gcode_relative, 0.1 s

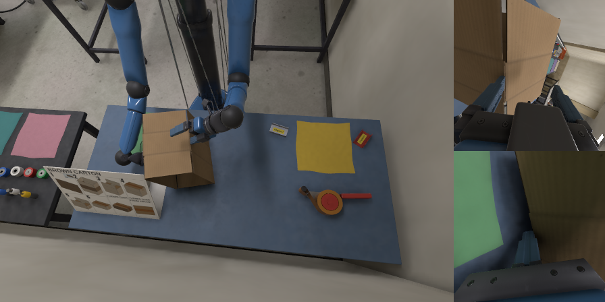R 539 -179 22, 0 85 -53, 0 53 85, 0. L 539 -51 308, 0 -85 -53, 0 -53 85, 94. Base. Camera 894 134 1067, -35 -3 -94, 7 100 -6

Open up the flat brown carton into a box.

T1 G91 G1 X0.0 Y0.0 Z0.0 A0.0 B0.0 C0.0 S0.4
T2 G91 G1 X-0.3 Y7.0 Z0.5 A-0.3 B-0.1 C0.1 S94.0
